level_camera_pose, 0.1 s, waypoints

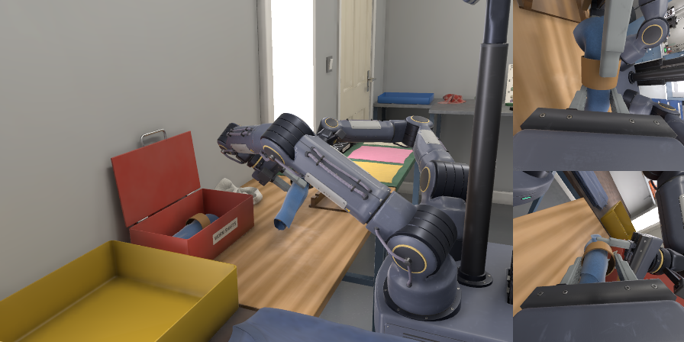R 121 401 1302, -43 40 -81, -60 -79 -8, 59. L 98 420 1258, 77 63 -7, 48 -65 -59, 39. Camera 560, -1 28 96, 100 4 0
R530600575457540419440421492059 L525605565577563493548435441039

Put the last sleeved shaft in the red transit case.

R530600576457540419439421493088 L525605565577563493548435442030
